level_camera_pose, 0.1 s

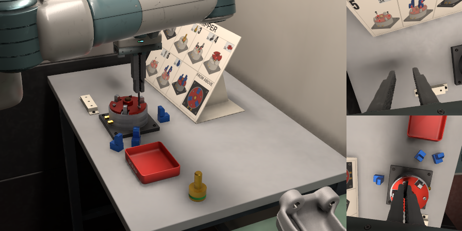R -93 595 1260, 0 100 0, -91 0 -41, 4. L -179 588 1539, 0 100 0, 36 0 -93, 39. Base. Camera 735, 1 48 88, 100 -1 0
R477649565500600500409500459004 L455647635500600500536500407039 B500500500

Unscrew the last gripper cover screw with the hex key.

R477649565500600500449500414000
